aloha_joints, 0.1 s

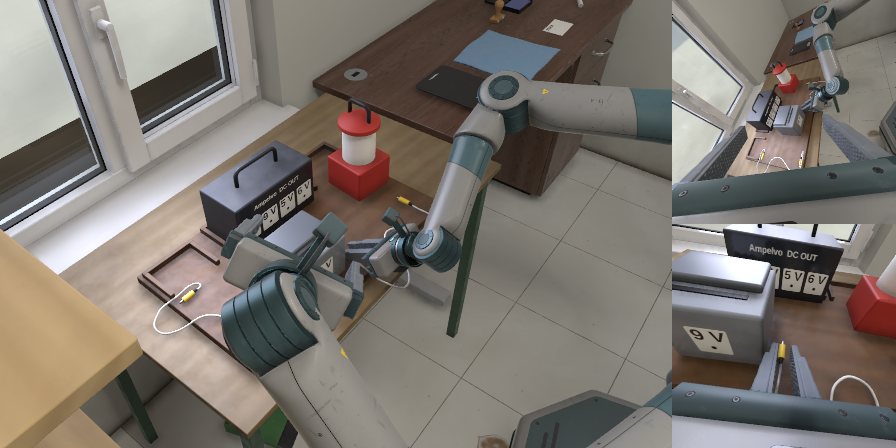R joints 84 7 -114 94 -150 89 119, 733 -10 793, 79 -23 -57, -28 -96 0, 20. L joints 71 57 -27 87 -66 90 -59, 638 350 1182, 31 -79 -53, -92 -12 -36, 128. Torso joints 628. Base. Camera 367 818 1741, 31 -65 -69, -91 -42 -2
[1.235, 1.002, -0.468, 1.525, -1.145, 1.573, -1.032, 1.00, 1.462, 0.115, -1.984, 1.637, -2.625, 1.554, 2.074, 0.16, 0.628, 0.000, 0.000, 0.000]

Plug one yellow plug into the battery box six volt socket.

[1.235, 1.002, -0.468, 1.525, -1.145, 1.572, -1.032, 1.00, 1.455, 0.116, -1.988, 1.623, -2.633, 1.541, 2.072, 0.16, 0.628, 0.000, 0.000, 0.000]
